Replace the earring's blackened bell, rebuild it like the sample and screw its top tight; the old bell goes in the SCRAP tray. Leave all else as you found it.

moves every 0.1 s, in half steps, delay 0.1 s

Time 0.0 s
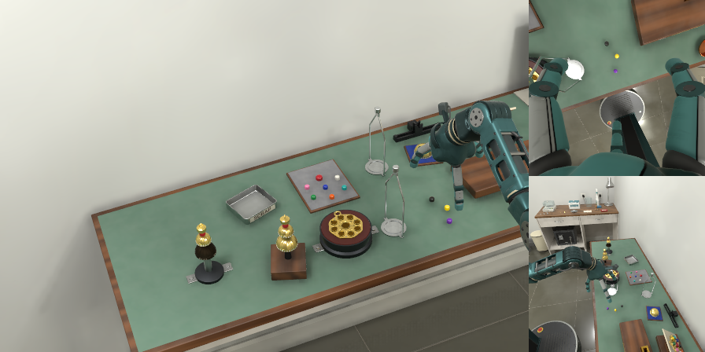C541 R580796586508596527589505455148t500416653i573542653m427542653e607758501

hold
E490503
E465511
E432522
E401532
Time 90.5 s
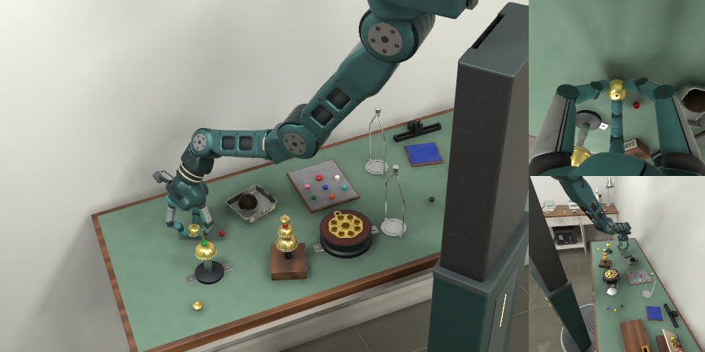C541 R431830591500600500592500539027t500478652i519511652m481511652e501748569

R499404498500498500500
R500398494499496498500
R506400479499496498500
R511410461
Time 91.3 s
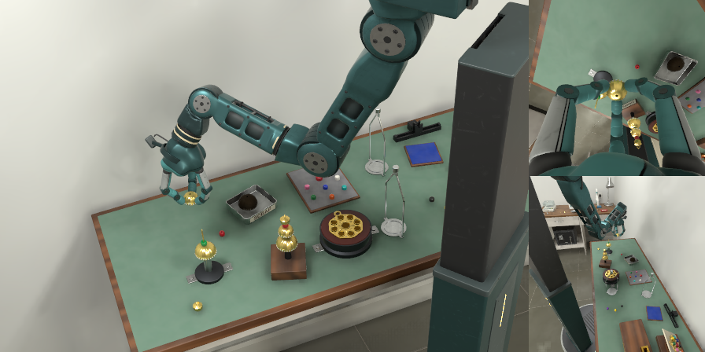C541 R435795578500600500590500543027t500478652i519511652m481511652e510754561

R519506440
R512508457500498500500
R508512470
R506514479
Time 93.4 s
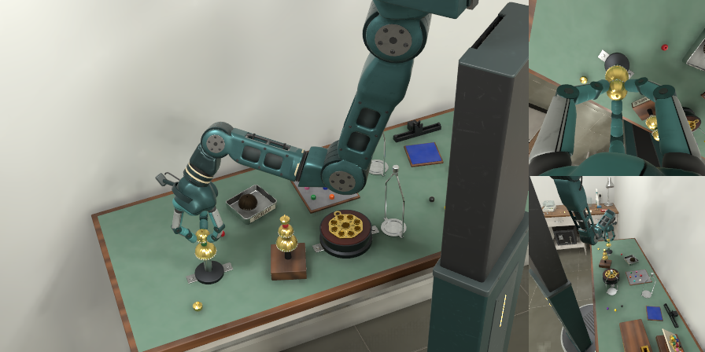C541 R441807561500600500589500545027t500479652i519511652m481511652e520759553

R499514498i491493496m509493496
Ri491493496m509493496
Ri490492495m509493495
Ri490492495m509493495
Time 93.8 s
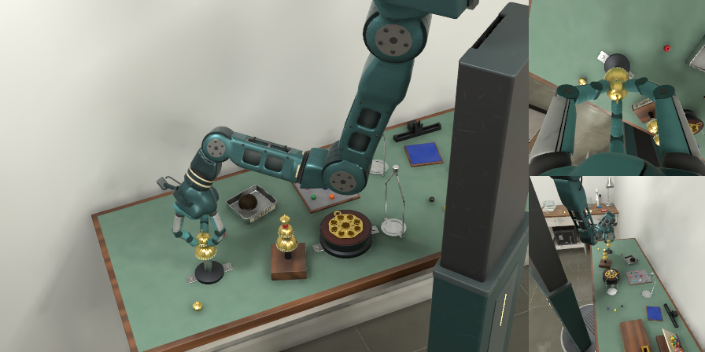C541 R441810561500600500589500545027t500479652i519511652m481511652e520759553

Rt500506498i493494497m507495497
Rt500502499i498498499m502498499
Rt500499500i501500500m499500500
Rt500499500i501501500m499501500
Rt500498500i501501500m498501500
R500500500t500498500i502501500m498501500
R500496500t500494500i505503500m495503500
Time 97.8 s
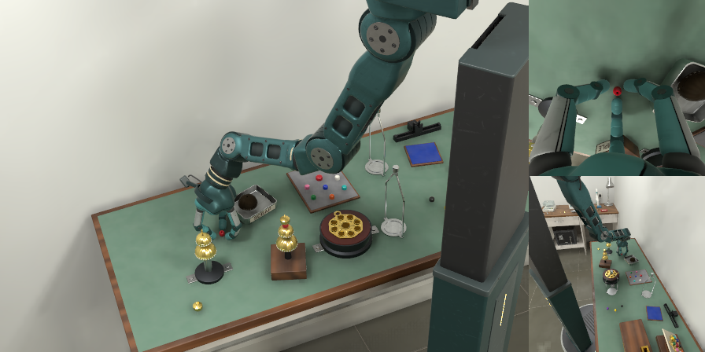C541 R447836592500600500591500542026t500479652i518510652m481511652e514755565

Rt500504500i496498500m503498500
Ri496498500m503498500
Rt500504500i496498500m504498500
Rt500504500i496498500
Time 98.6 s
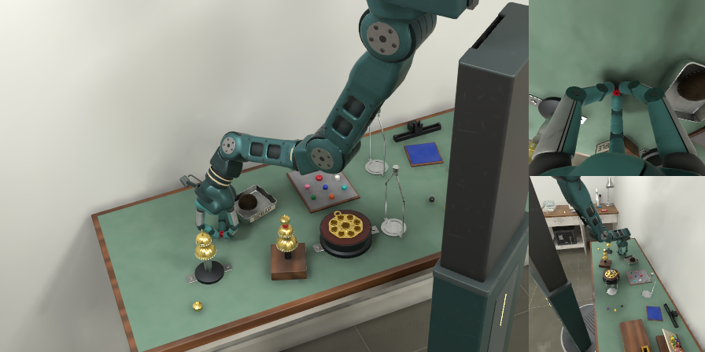C541 R447836592500600500591500542011t500487653i511506653m487508653e514755565

R500494500t500504497i494496495m506497496
R500484500t500505498i493496497m507496497
R500470500
R500454500
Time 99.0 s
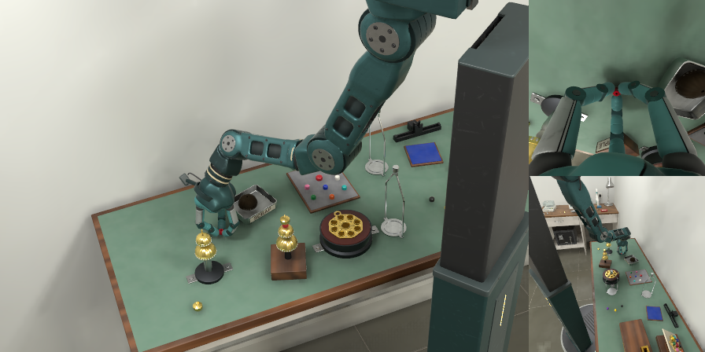C541 R447835592500600500591500542010t500487652i510506652m487507652e515755565

R500434500
R500416500
R499404498499498498500
R498400494
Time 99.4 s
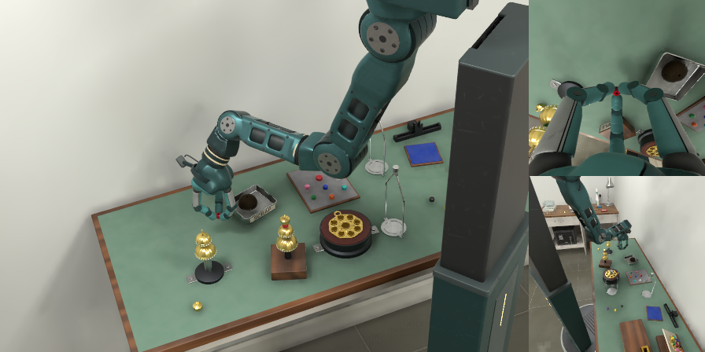C541 R447818592500600500591500542009t500487652i510506653m487507653e518757563

R494402479500498500500
R492410461500498500500
R489434435
R483460415499498498500
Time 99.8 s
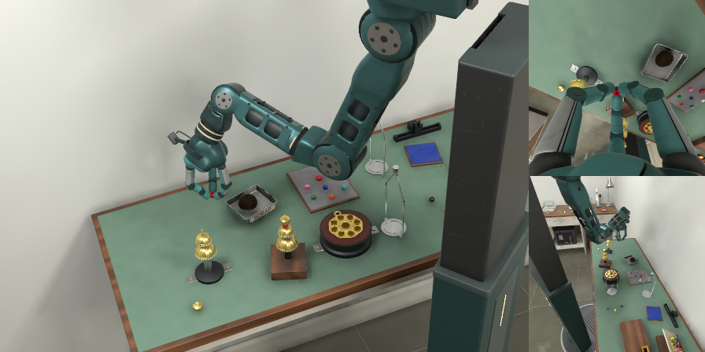C541 R446798586500600501590500543009t500487652i510506653m487507653e517757562

R482484412
R482498420
R487506437498498501500
R491508455
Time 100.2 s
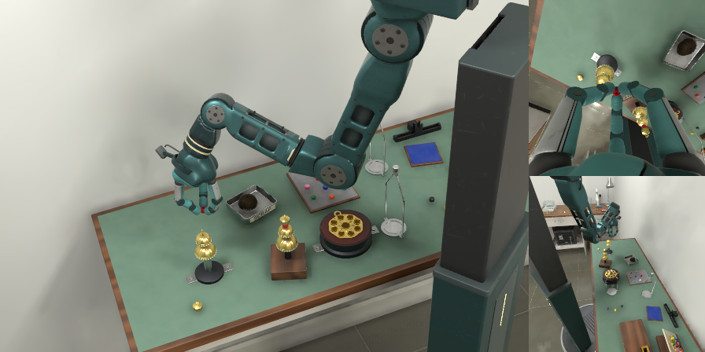C541 R442795568500600501590499544009t500487652i510506653m487507653e517757556

R495510468
R496512478
R497510490
R499504496
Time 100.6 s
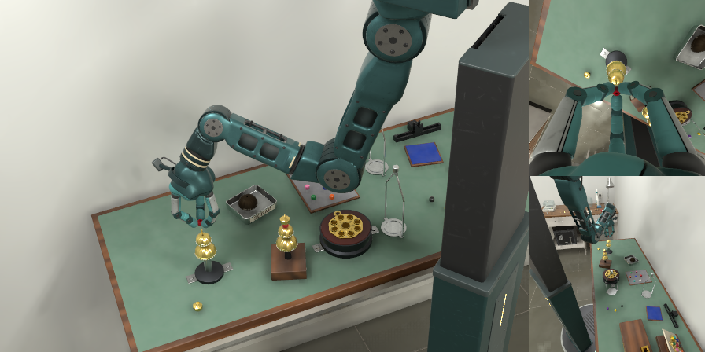C541 R441797562500600500589500545009t500487652i510506653m487507653e518758554

hold
hold
hold
R501508502
R502518501
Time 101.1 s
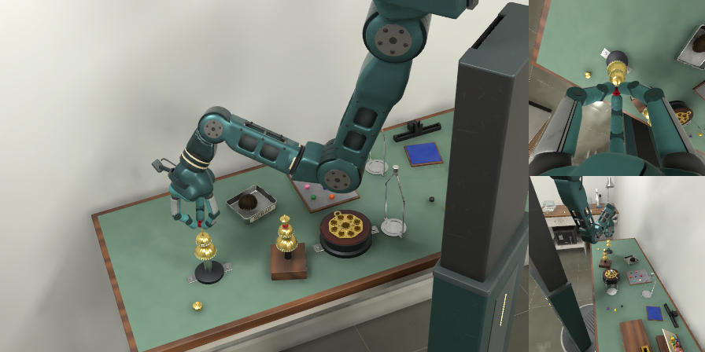C541 R441797561500600500589500545009t500487652i510506653m487507653e518758554

R502518499
R500514500
R500512500
R500514500
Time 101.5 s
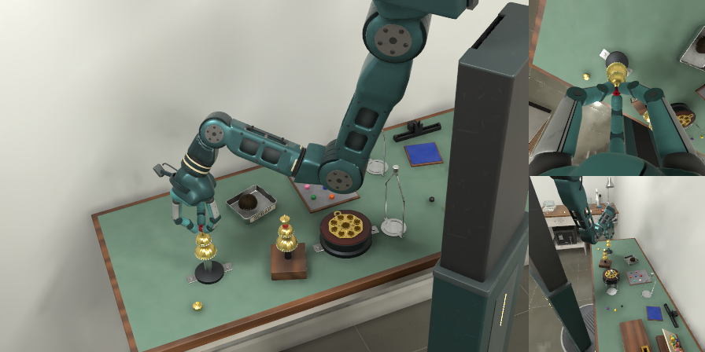C541 R441801562500600500589500545009t500487652i510506653m487507653e519758553

R500518500
R500520500t500503498i496497497m505497497
R500514500
Rt500503499
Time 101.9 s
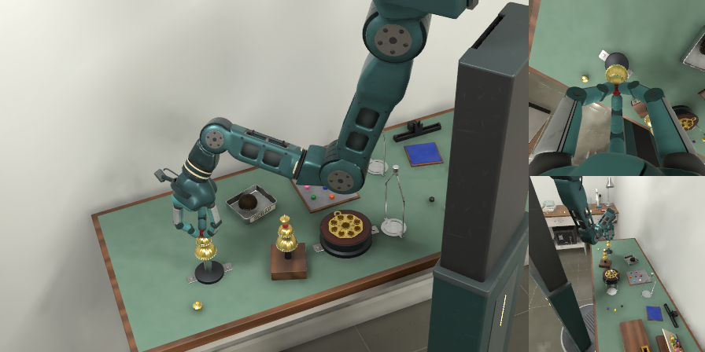C541 R441805562500600500589500545010t500487652i510506653m487507652e519758553

hold
hold
hold
hold
Rt500504498i495497498m505496497
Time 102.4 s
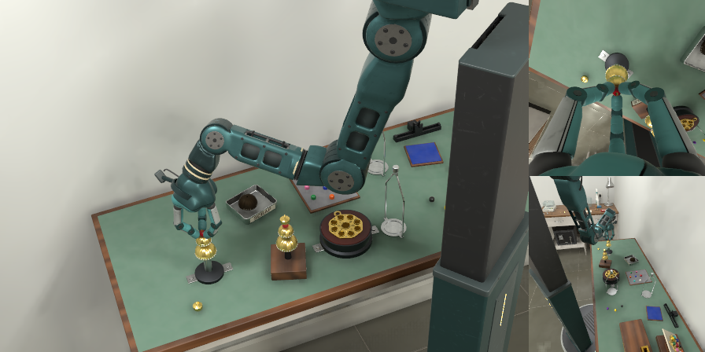C541 R441805562500600500589500545010t500487652i510506652m487507652e519758553

Rm505496497
Rt500503498i496498498m504497498
Rt500501500i499499500m501499500
R500500500t500499500i501500500m499500500
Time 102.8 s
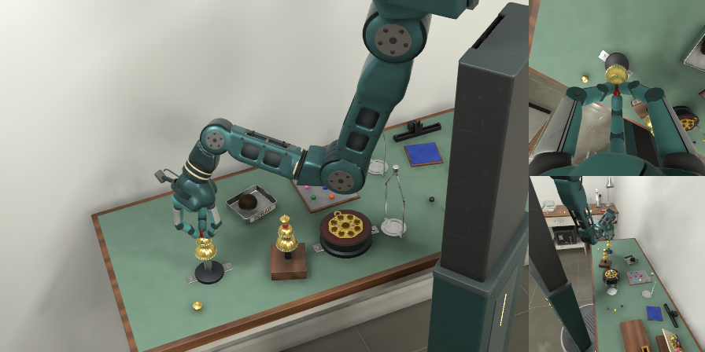C541 R441805562500600500589500545010t500487652i510506653m487507652e519758553

Rt500498500i501501500m499501500
R500500500t500498500i502501500m498501500
Rt500497500i502501500m498501500
R500494500t500494500i506504500m495503500
R500482500t500489500i511506500m490506500
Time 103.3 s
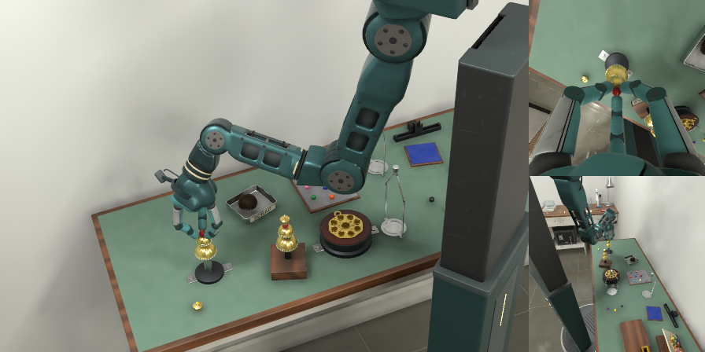C541 R441805562500600500589500545016t500484652i513507653m485509653e519758553

R499470498t500487500i512507500m489506500
R498458486500496500500
R495454470500492500500m496502500
R488468441500488500500
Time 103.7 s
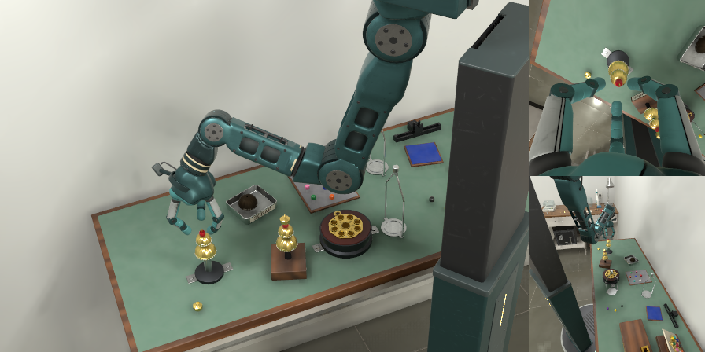C541 R441799561500600500589500546040t500472652i524514653m475514652e518758553

R483490415500482500500i501501500
R482514405500480500500
R485538415500480500500
R489566443500480500500
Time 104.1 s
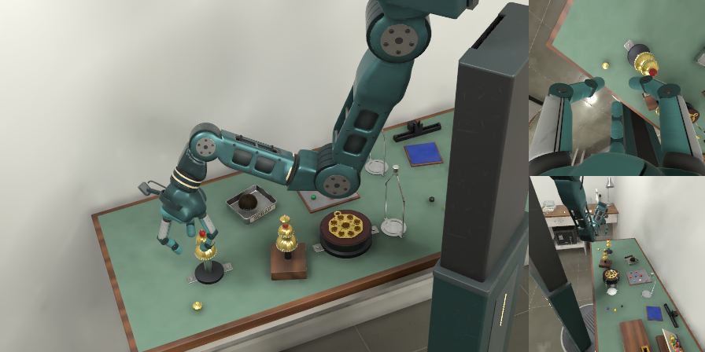C541 R437797542500600501582500558043t500470652i526515653m474515653e515757549

R495586468498480501500
R498594488498482501500
R499592498498484501500
R500578500498488501500
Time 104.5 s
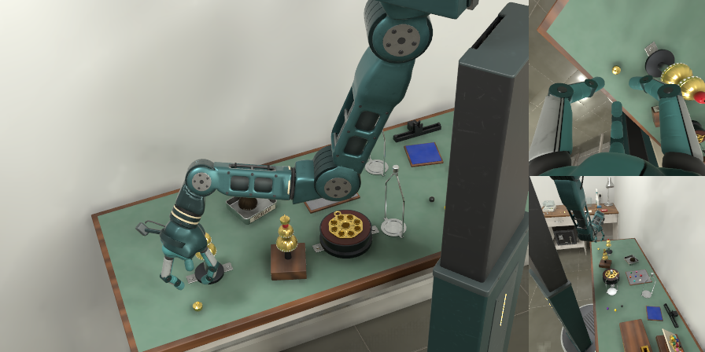C541 R436816536501600500573499569043t500470652i526515653m474515653e515757547

R500562500
R500544500501498502500
R501530502
R500514500
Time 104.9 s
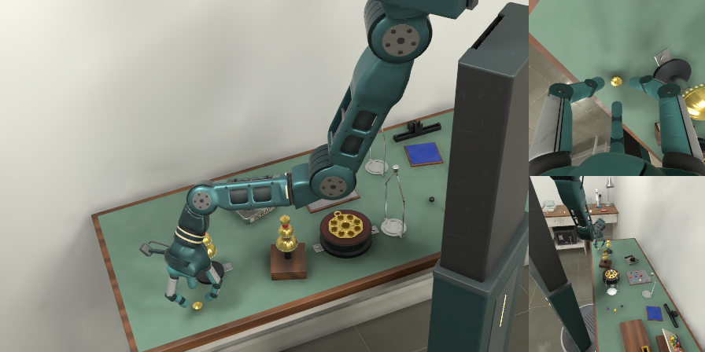C541 R436828536500600500570500572043t500470652i526515653m474515653e513756548

R500504500
hold
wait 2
R500510500500498500500t500503500i496498500m503498500
R500520500t500505500i495497500m504497500
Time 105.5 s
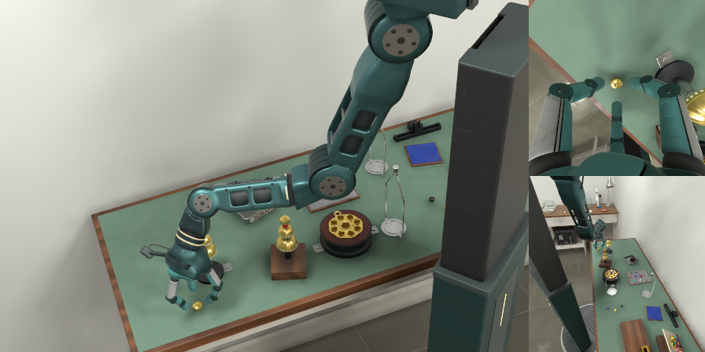C541 R436829536500600500570500572043t500470652i526515653m474515653e513756548

R500524500
R500524500t500505500i495497500m504497500
R499520498t500505500i495497500m504497500
R499516498t500505500i495497500m504497500
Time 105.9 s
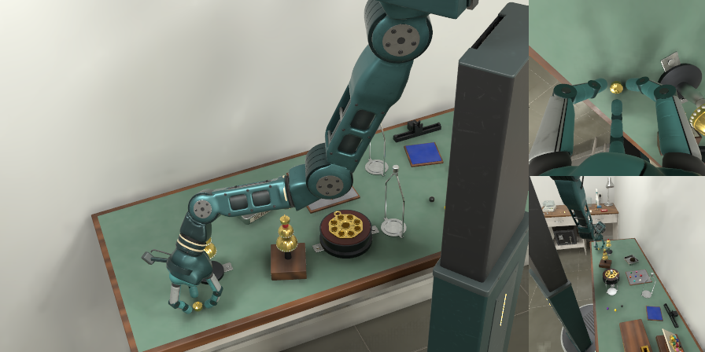C541 R436834536500600500569500572033t500475652i521512653m478513653e511756548

R500510500t500505500i495497500m505497500
Rt500505500i495497500m505497500
Rt500505500i495497500m505497500
Rt500505500i495497500m505497500
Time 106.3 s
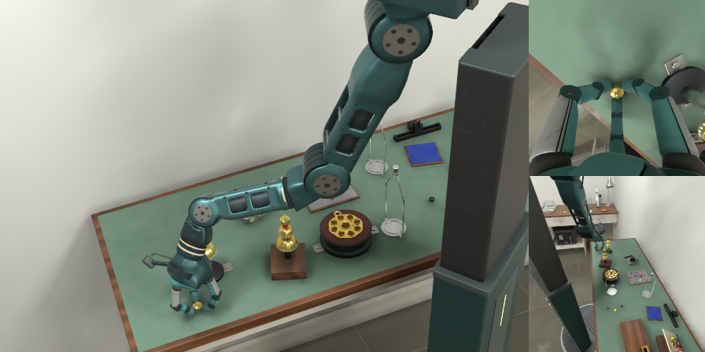C541 R436836536500600500569500572022t500481652i516509653m483510653e510755548

Rt500501499i496498498m503498498
Rt500504498i492496496m507496496
Rt500505497i492495495m508496495
hold
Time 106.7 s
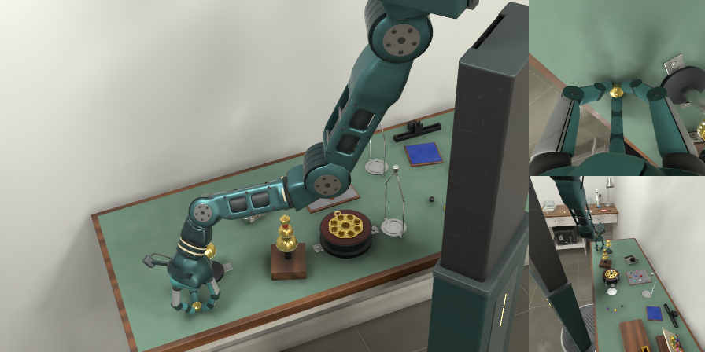C541 R436836536500600500569500572017t500483653i514508653m485509653e510755548

R500494500
R500486500
R500472500500498500500
R500458500500496500500
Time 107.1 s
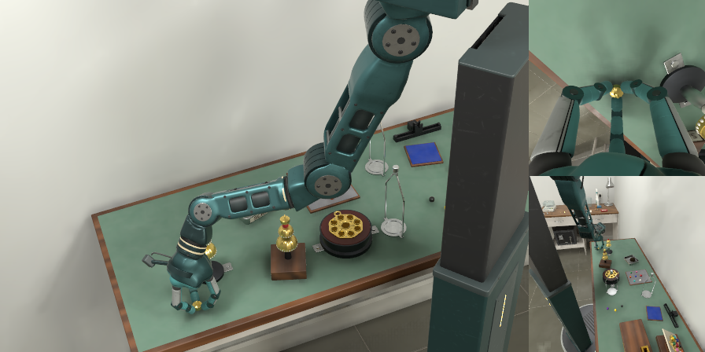C541 R436835536500600500569500572016t500483652i513508653m485508652e511756548

R498440501500490500500
R498424501500486500500
R501412502500484500500
R501404504499482498500
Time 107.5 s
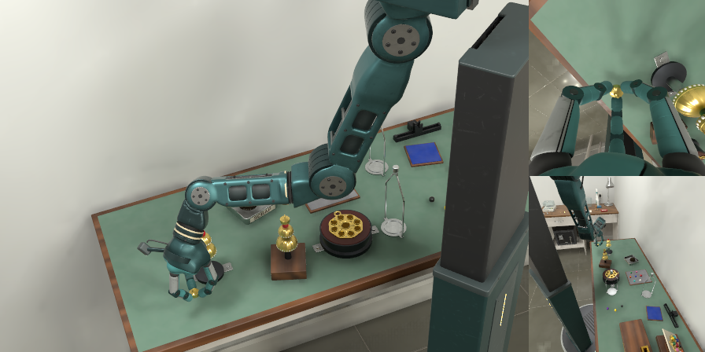C541 R436822536499600500564500577016t500483652i513508653m485508652e513756548

R502402512499478498500
R503408524499476498500
R508426548500476500500
R511446570500476500500
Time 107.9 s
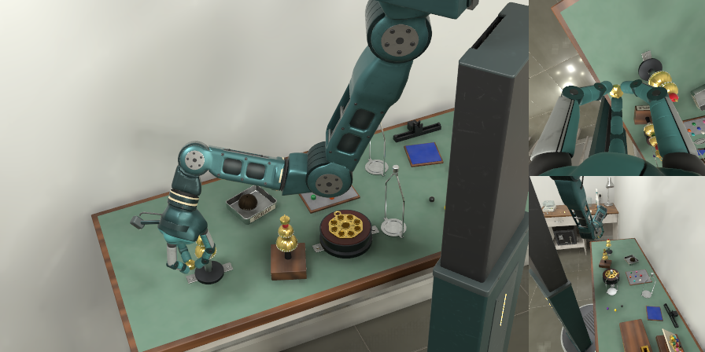C541 R436802538500600500551500586016t500483652i513508653m485508652e511756549

R513472578499478498500
R512492576501482498500
R512504561501486498500
R509508543500490500500
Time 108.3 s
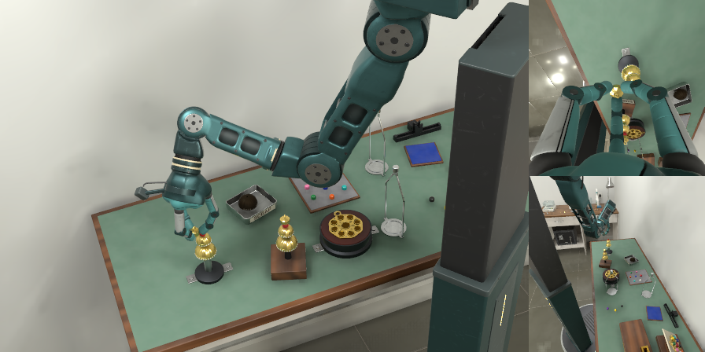C541 R439795554500600500537500593016t500483652i513508653m485508652e508754555

R504510528500494500500
R504514520502496499500
hold
R501504504
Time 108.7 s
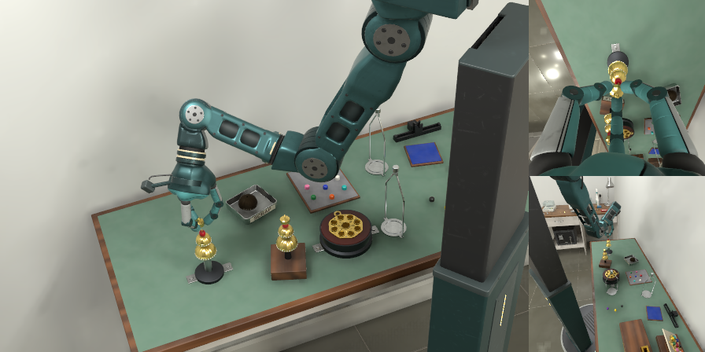C541 R441797561500600500531500595016t500483652i513508653m485508652e508754558

hold
hold
Rm506496497
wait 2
R500506500
R500514500
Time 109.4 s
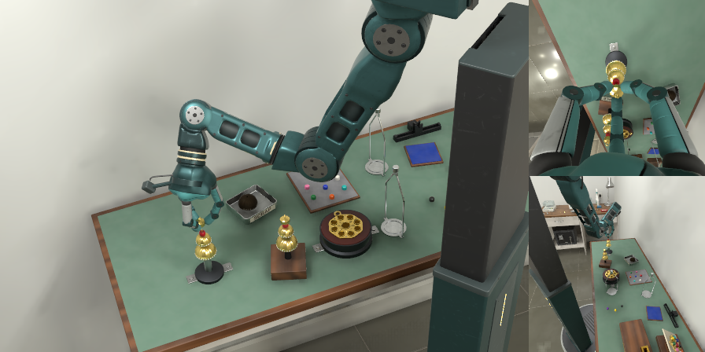C541 R441797562500600501531499595016t500483652i513508653m485509652e508754558

R500514500
R500510500
R500510500
R500508500
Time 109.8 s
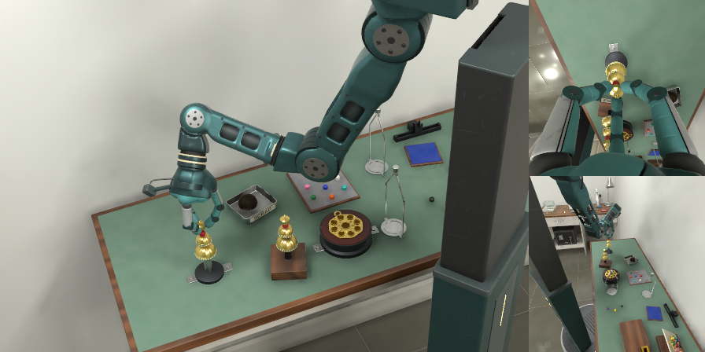C541 R441800562500600501531499595016t500483652i513508653m485509652e508754558

R500504500
R500502500
hold
hold
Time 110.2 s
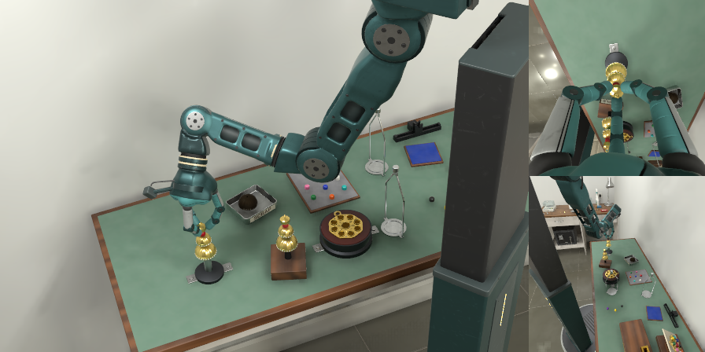C541 R441801562500600501531499595016t500483652i513508653m485509652e508754558

R500500500498510501500t500506497i492494495m508494496
R500500500500526500500t500508496i490493494m510493495
R500500500500554500500i489493494m510493494
R500500500500578500500m510493494
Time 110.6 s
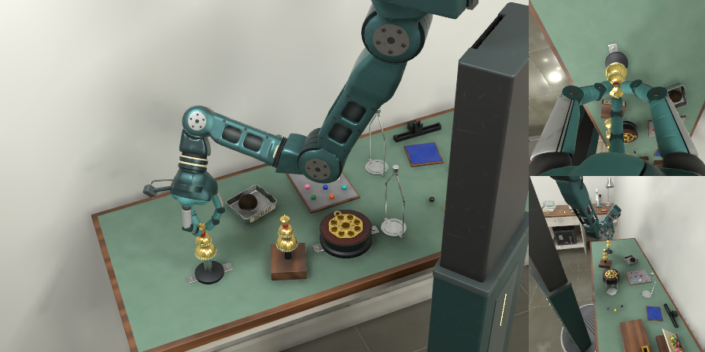C541 R441801562500600500540500592016t500484652i513508652m485509652e510755558

R500498500500588500500m510493494
R499498498501590502500m510493495
R499500498501590502500m510493495
R499498498501584502500
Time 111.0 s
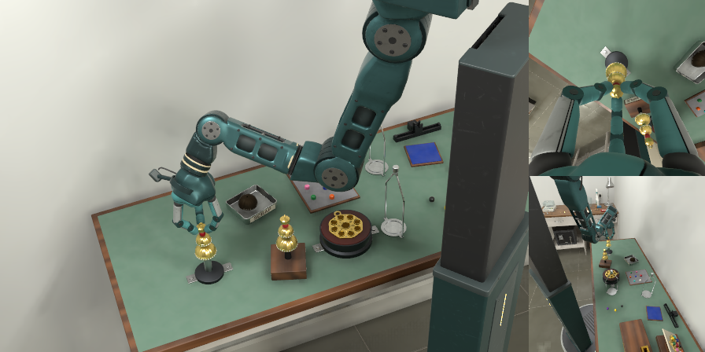C541 R441801562500600500586499552016t500484652i513508652m485508652e518758554

R499498498500554500500
hold
hold
hold
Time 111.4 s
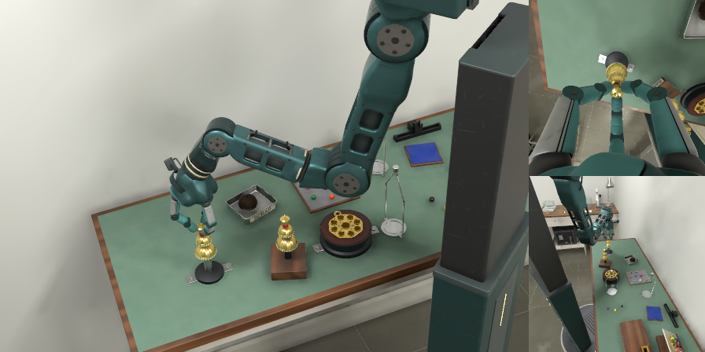C541 R441801562500600500599500513016t500484652i513508653m485508652e521759551

R499500498t500504498i494496497m505496497
R500502500t500501500i499500500m501500500
R501502502500496500500t500499500i501500500m499500500
R501502504500494500500t500498500i501501500m499501500
R502502508500494500500t500498500i502501500m498501500
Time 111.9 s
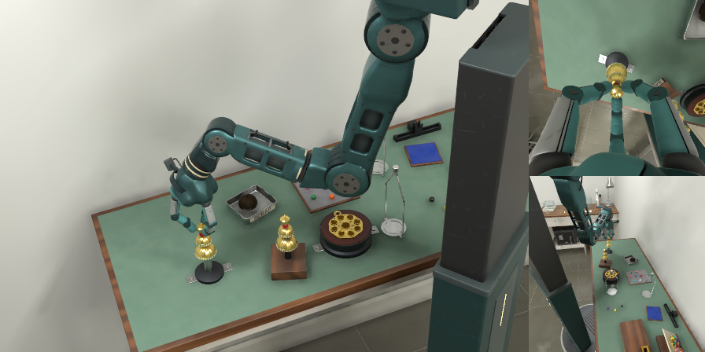C541 R441801562500600500599500515018t500483652i514508653m484509653e521759551

R504502513500494500500t500497500i503501500m498501500
R509502522500492500500t500494500i506504500m495503500
R507500531500492500500t500494500
R491498534500494500500t500496500m497502499
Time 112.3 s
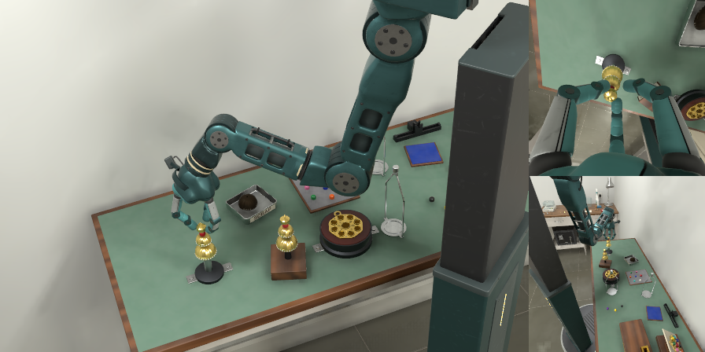C541 R442802564500600500598500520025t500479652i517510653m481511653e522759552

R478500530499494498500t500499500m499500499
R482500510499494498500
R492500488500494500500m501500500
R502500479502492501500
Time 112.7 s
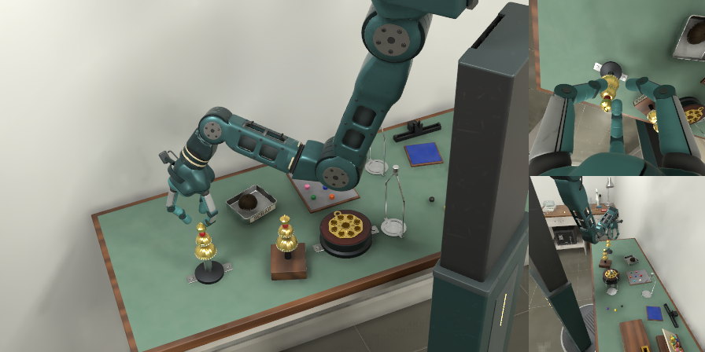C541 R439802570501600500597499525032t500475652i521512653m479512652e518758555

R503500476501494502500
R501500475498494501500m498501501
R492500475498494501500m499501501
R487500477500494500500m500500501
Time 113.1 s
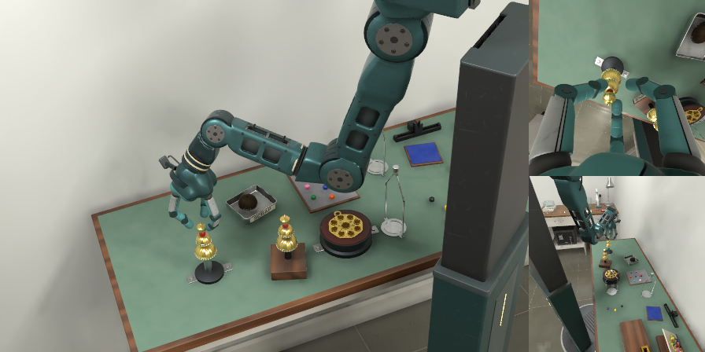C541 R440802566500600500595500530033t500475652i521512653m478513653e519758554

R484500482500494500500
R483500491500494500500m503498499
R482500495500494500500
R481500499501494502500m504498498
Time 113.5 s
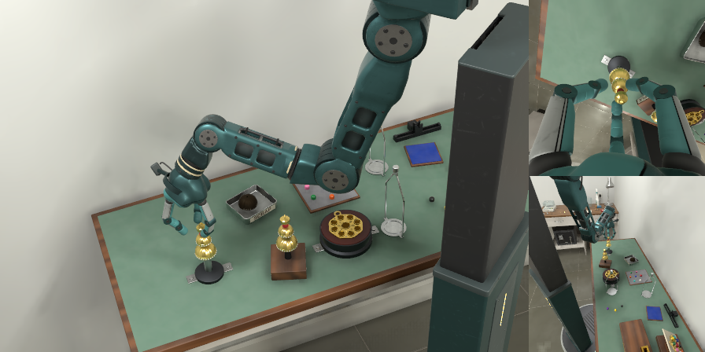C541 R437802562501600500594499535035t500475652i521512653m476514654e517758553

R480500504501494502500m505497498
R478500504500494500500m506497498
R480500498500494500500
R501500470500492500500m505497499
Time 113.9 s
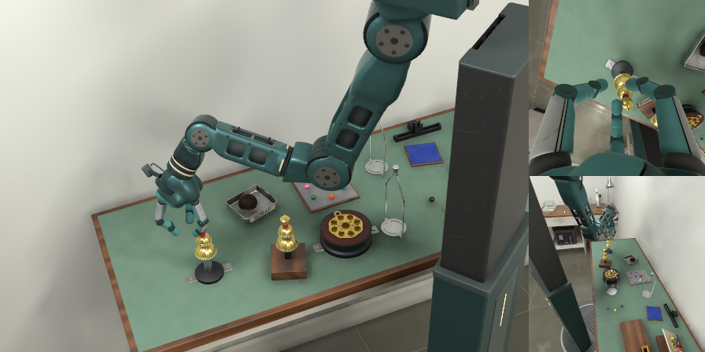C541 R433802562500600500592500539032t500475652i521512653m479512652e513756554

R522500447500492500500m500500501
R529500464500494500500m498501500
R523500493500494500500m497501500
R514500512500494500500m498501500
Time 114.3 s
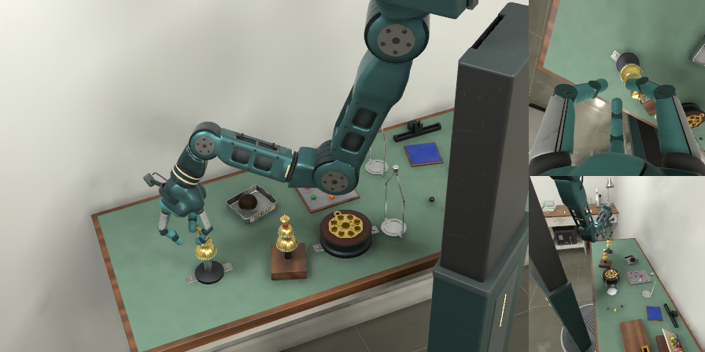C541 R436802555500600501590500543031t500476652i521512653m480511652e515757552

R512502519499494498500
R518502518499494498500
R522500512500494500500
R526500505500494500500i501500499
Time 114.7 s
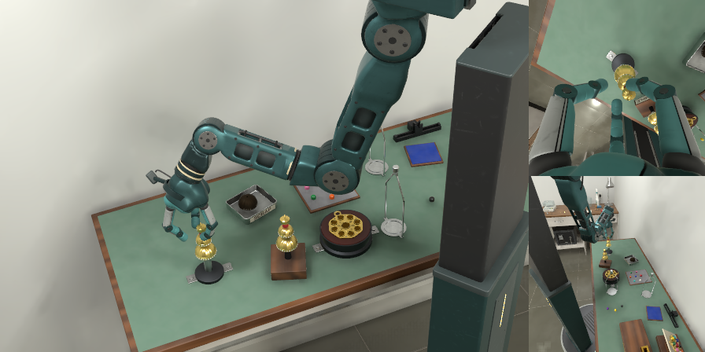C541 R438802558500600501588500548033t500476652i522513653m479512652e517758553

R523500499499494498500
R517502495499494498500
R514502492500494500500i497498499
R512500486498494501500i496497499
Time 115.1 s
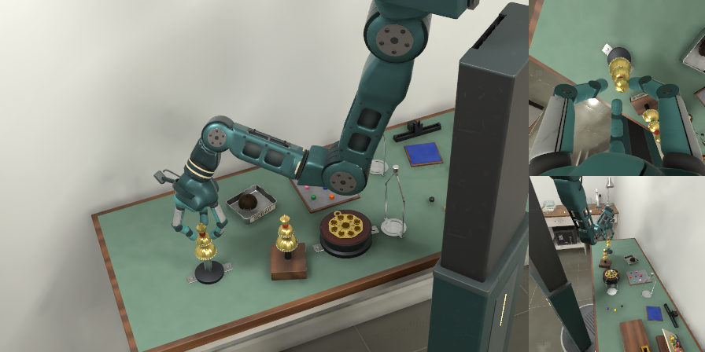C541 R443802558500600501585500552035t500476652i524514653m479512652e520759552

R511500482498492501500i495497499
R513500481500492500500i493496498
R514500485500492500500
R512500505500494500500i494496498
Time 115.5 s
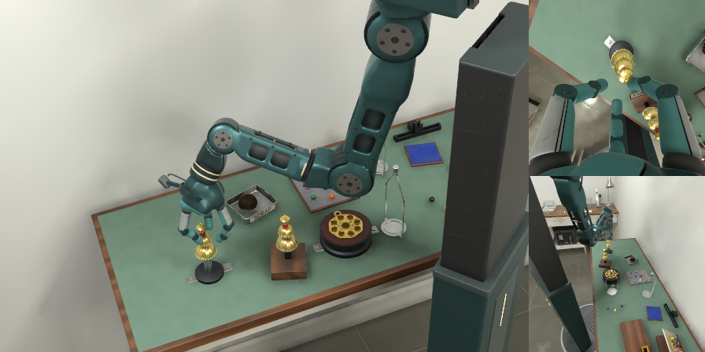C541 R446802555500600500583500556033t500475652i522513652m479512652e523759551

R511502524499494498500i498499500
R509500522500494500500i502501501
R506500513500494500500
hold
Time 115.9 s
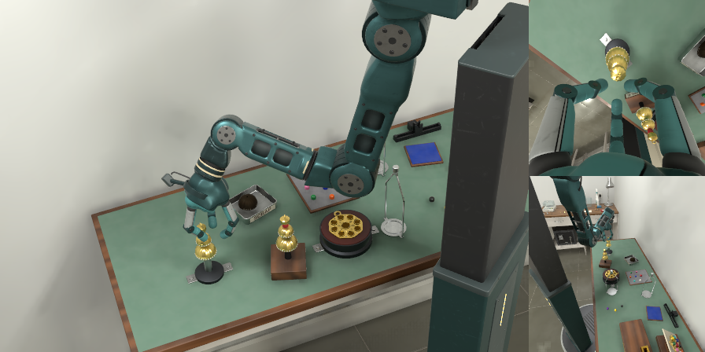C541 R448802558500600500580500560030t500475652i519511652m479512652e524760552

R499498498500498500500
hold
hold
R507500517
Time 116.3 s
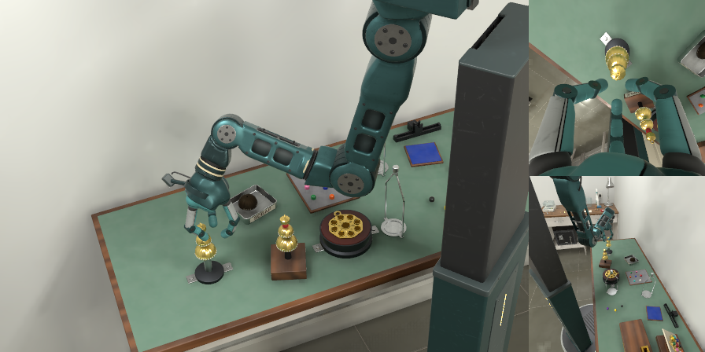C541 R448802558500600500579500561032t500475652i521512652m479512652e524760552

R511500530
R501500525500496500500
R485500511500494500500
R479500500500492500500
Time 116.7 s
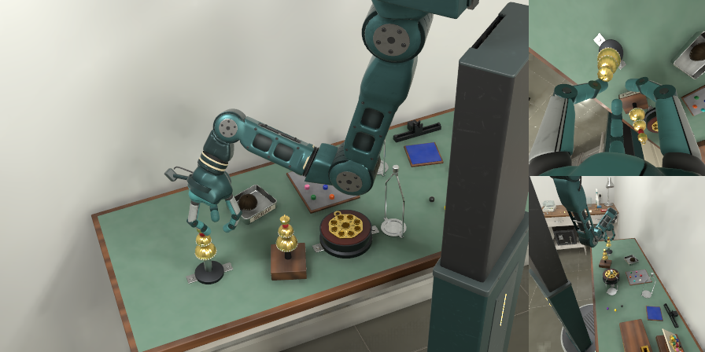C541 R449802563500600500578500562032t500476652i521512652m479512652e524760553

R476500497500492500500t500499501
R473500502502492499500t500498501
R476500509502492499500
R481502514500494500500
